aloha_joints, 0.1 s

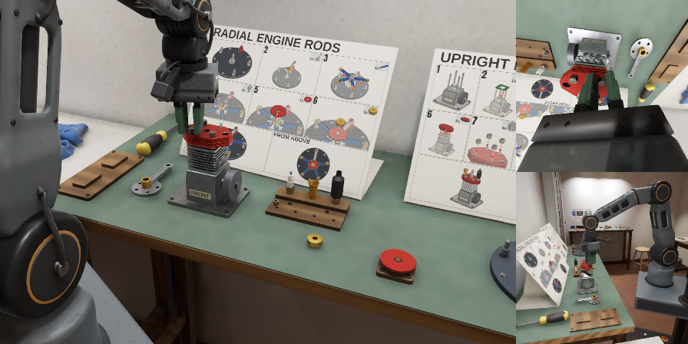R joints -29 9 108 0 62 -16, 412 197 158, 1 0 -100, -71 70 -1, 16. Torso joints 462. Base. Camera -5 -469 488, 57 66 -48, 76 -65 2
[-0.514, 0.158, 1.890, -0.008, 1.082, -0.275, 0.17, 0.462, 0.000, 0.000, 0.000]

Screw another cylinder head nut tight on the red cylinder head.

[-0.515, 0.161, 1.887, -0.010, 1.085, -0.787, 0.17, 0.462, 0.000, 0.000, 0.000]
